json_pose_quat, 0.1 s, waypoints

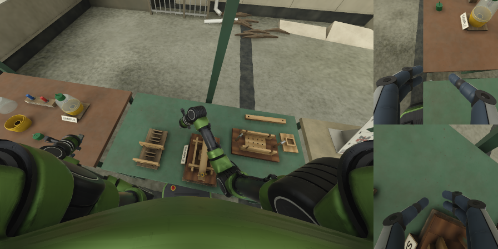R 518 -9 95, 39 -10 -92, 37 -90 25, 26, tips 0 -22 145, 12 21 147, -12 21 147. L 300 559 242, 16 51 -85, 95 -31 0, 50, tips 0 34 145, 12 -33 146, -12 -33 147. Base. Head 0 62. Camera 97 1 875, 47 0 -88, 0 -100 0
{"right": {"position": [0.518, -0.009, 0.095], "rotation": [0.092, 0.956, 0.209, 0.183], "gripper": 0.026, "thumb": [0.000, -0.022, 0.145], "index": [0.012, 0.021, 0.147], "middle": [-0.012, 0.021, 0.147]}, "left": {"position": [0.300, 0.559, 0.242], "rotation": [0.163, -0.777, -0.565, -0.224], "gripper": 0.050, "thumb": [0.000, 0.034, 0.145], "index": [0.012, -0.033, 0.146], "middle": [-0.012, -0.033, 0.147]}, "base": [0.000, 0.000, 0.000], "head": [0.002, 1.080]}

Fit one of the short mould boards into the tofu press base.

{"right": {"position": [0.470, 0.087, 0.100], "rotation": [0.002, 0.895, 0.390, 0.215]}, "left": {"position": [0.301, 0.559, 0.242], "rotation": [0.162, -0.779, -0.562, -0.225], "thumb": [0.000, 0.033, 0.145], "index": [0.012, -0.032, 0.146], "middle": [-0.012, -0.032, 0.146]}, "head": [-0.006, 1.079]}
